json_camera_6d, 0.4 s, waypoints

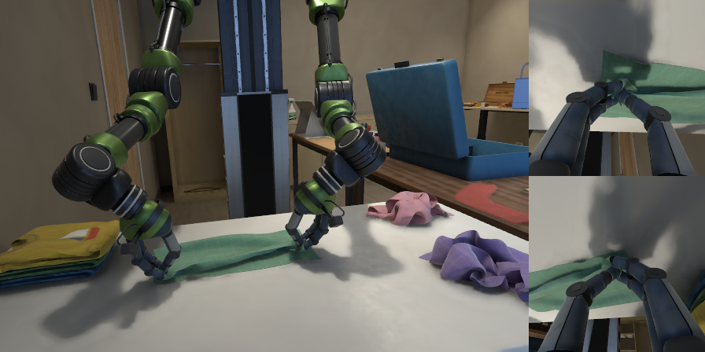R -201 179 657, 10 86 50, -100 10 3, 0, tips 0 -2 145, 12 3 147, -12 4 147. L 86 143 748, -16 84 52, -93 5 -37, 0, tips 0 7 146, 12 -3 146, -12 -5 147. Base. Camera 1149, -4 -97 -24
{"right": {"position": [-0.201, 0.179, 0.657], "rotation": [0.025, 0.505, -0.863, -0.995, 0.096, 0.028], "gripper": 0.000, "thumb": [0.000, -0.002, 0.145], "index": [0.012, 0.003, 0.147], "middle": [-0.012, 0.004, 0.147]}, "left": {"position": [0.086, 0.143, 0.748], "rotation": [0.331, 0.542, -0.772, -0.930, 0.046, -0.366], "gripper": 0.000, "thumb": [0.000, 0.007, 0.146], "index": [0.012, -0.003, 0.146], "middle": [-0.012, -0.005, 0.147]}, "base": [0.000, 0.000, 0.000]}

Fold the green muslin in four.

{"right": {"position": [-0.203, 0.179, 0.661], "rotation": [0.028, 0.471, -0.881, -0.993, 0.116, 0.030], "gripper": 0.000, "thumb": [0.000, 0.021, 0.130], "index": [0.012, -0.016, 0.136], "middle": [-0.012, -0.017, 0.136]}, "left": {"position": [0.087, 0.144, 0.752], "rotation": [0.332, 0.490, -0.806, -0.931, 0.034, -0.363], "gripper": 0.000, "thumb": [0.000, -0.020, 0.130], "index": [0.012, 0.016, 0.136], "middle": [-0.012, 0.017, 0.136]}, "base": [0.000, 0.000, 0.000]}
